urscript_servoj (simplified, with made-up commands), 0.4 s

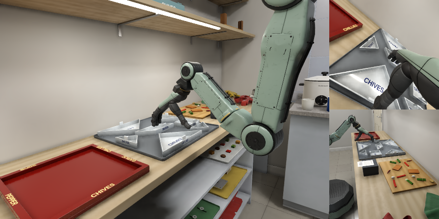R joints 9 1 132 4 -102 -6, 498 -30 72, -10 0 -100, 100 -2 -10, 115, tips 19 -37 132, 27 148 133, 5 148 134, -16 150 129. Torso joints 619. Base. Camera -2 628 333, 61 -76 -21, -78 -62 -4
servoj([0.1506, 0.0201, 2.3009, 0.0711, -1.7772, -0.0994])
rq_move(0)
set_thumb([0.019, -0.037, 0.132])
set_index([0.027, 0.148, 0.133])
set_middle([0.005, 0.148, 0.134])
set_ring([-0.016, 0.150, 0.129])
set_torso([0.619])
set_base([0.000, 0.000, 0.0000])

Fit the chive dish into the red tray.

servoj([0.1506, -0.0200, 2.2545, 0.0701, -1.6908, -0.1056])
set_index([0.027, 0.149, 0.133])
set_middle([0.005, 0.149, 0.134])
set_ring([-0.016, 0.150, 0.128])
set_base([0.000, 0.000, -0.0002])
